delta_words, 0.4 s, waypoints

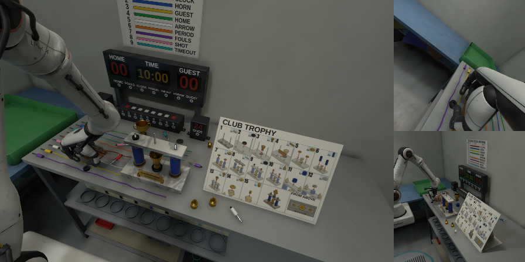R -411 599 499, -3 100 0, -96 -3 27, 19, tips 24 38 155, 24 95 156, 9 61 105, -14 57 94, -31 55 84. Base. Camera 634, 5 62 78, 100 -8 0

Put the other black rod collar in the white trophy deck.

R left 1 down 40 near 1 tipaway 0t500500500i500500500m500500500r500500500l501500499 B500500500
